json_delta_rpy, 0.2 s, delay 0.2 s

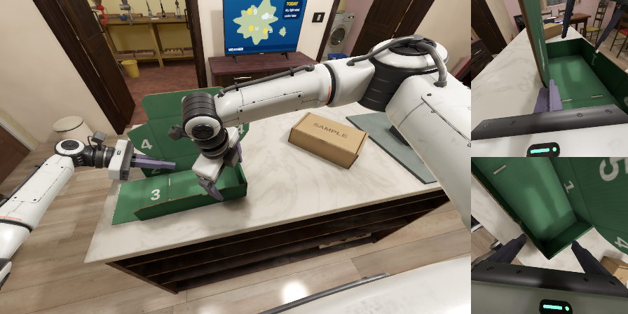R 452 -77 942, 21 -20 -96, 72 -63 29, 120. L 580 99 909, 1 -90 -43, -100 0 0, 3. Base. Head -14 46. Camera 148 -21 1345, 68 -17 -72, -25 -97 0

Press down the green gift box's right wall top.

{"right": {"position": {"x": -0.1, "y": -0.2, "z": -9.0}}, "left": {"grip": 0.00}}
